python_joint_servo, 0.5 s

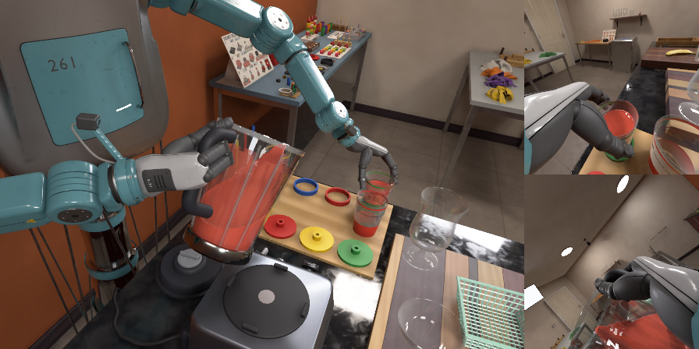R joints 34 33 -56 104 71 3 58, 465 24 393, 0 100 6, 98 -1 18, 0, tips 45 53 117, 21 40 66, 5 40 64. L joints 53 57 -95 59 4 -18 153, 542 526 101, 51 -30 -81, -50 -87 0, 85, tips 15 3 124, 21 -96 125, 4 -96 125. Torso joints 571. Base. Camera 793 -310 651, -51 65 -56, 76 64 5
right.servo_j([0.597, 0.569, -0.981, 1.814, 1.243, 0.055, 1.012])
right.gripper.move(0.000)
right.move_thumb(0.045, 0.053, 0.117)
right.move_index(0.021, 0.040, 0.066)
right.move_middle(0.005, 0.040, 0.064)
left.servo_j([0.919, 0.997, -1.652, 1.023, 0.074, -0.311, 2.676])
left.gripper.move(0.085)
left.move_thumb(0.015, 0.003, 0.124)
left.move_index(0.021, -0.096, 0.125)
left.move_middle(0.004, -0.096, 0.125)
torso.move(0.571)
base.move(0.000, 0.000, 0.000)

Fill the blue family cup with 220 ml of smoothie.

right.servo_j([0.584, 0.564, -0.958, 1.824, 1.243, 0.034, 1.000])
right.move_thumb(0.025, 0.069, 0.111)
right.move_index(0.021, 0.043, 0.064)
right.move_middle(0.006, 0.043, 0.062)
left.servo_j([1.028, 1.124, -1.673, 1.229, 0.266, -0.399, 2.478])
left.gripper.move(0.091)
left.move_thumb(0.015, 0.006, 0.124)
left.move_index(0.021, -0.100, 0.125)
left.move_middle(0.004, -0.100, 0.125)
